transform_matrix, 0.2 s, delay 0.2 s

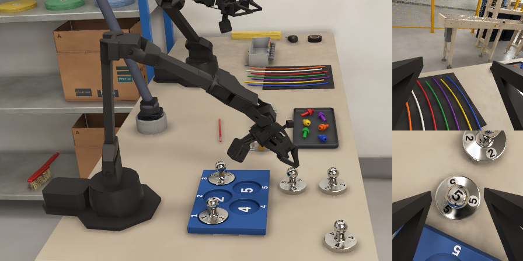R 480 -334 83, 42 26 -87, 55 -84 2, 50. L 272 507 258, 92 -37 -14, -36 -93 9, 66. Camera 611 -1611 777, -25 87 -42, 97 24 -8
right matrix: 0.724 0.549 0.418 0.480 0.485 -0.836 0.257 -0.334 0.490 0.017 -0.871 0.083; gripper: 0.050
left matrix: 0.167 -0.357 0.919 0.272 0.037 -0.929 -0.368 0.507 0.985 0.095 -0.142 0.258; gripper: 0.066

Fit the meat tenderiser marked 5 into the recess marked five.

right matrix: 0.720 0.556 0.415 0.484 0.491 -0.831 0.261 -0.330 0.490 0.016 -0.871 0.048
left matrix: 0.166 -0.356 0.919 0.272 0.038 -0.929 -0.367 0.507 0.985 0.096 -0.141 0.258
